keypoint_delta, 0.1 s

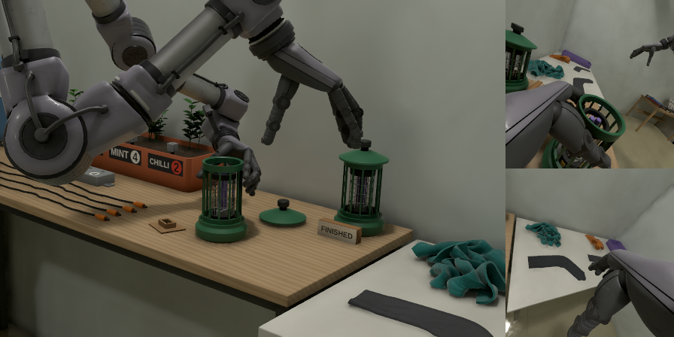R 88 222 1034, 0 100 0, 99 0 12, 96, tips 15 -12 123, 26 105 124, 5 106 125, -16 106 122, -40 102 103. L -47 428 1559, -36 44 -82, -90 5 43, 96, tips 15 8 124, 26 -105 125, 5 -100 125, -16 -100 122, -39 -97 106. Base. Camera 1362, 1 25 97, 100 -4 0

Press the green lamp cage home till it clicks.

R500500500 L499487500497503503505500499t500504499i500499500m500494500r499494500l499495497 B500500500
